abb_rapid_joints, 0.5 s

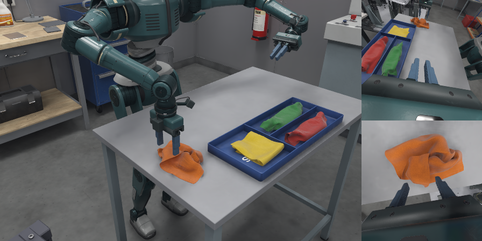R joints 94 49 -118 83 -83 65 -58, 509 -322 68, 0 1 -100, 100 -1 0, 68. L joints 92 69 -109 78 -23 75 -101, 471 313 208, 2 -87 -50, -100 -1 -2, 15. Torso joints 467. Base. Camera 1197 -885 665, -65 58 -49, 68 74 -2
T_ROB_R: MoveAbsJ [94.1,49.2,-118.1,83.0,-82.9,65.3,-58.3], vmax, fine, tool0;
T_ROB_R: g_MoveTo 68.0;
T_ROB_L: MoveAbsJ [92.5,69.2,-108.6,77.6,-22.9,74.7,-100.9], vmax, fine, tool0;
T_ROB_L: g_MoveTo 14.9;
Set_torso [467.2];
Set_base [0.0,0.0,0.0];

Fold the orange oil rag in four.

T_ROB_R: MoveAbsJ [92.6,48.5,-118.5,82.3,-84.0,64.0,-57.7], vmax, fine, tool0;
Set_base [-0.1,-0.1,0.0];
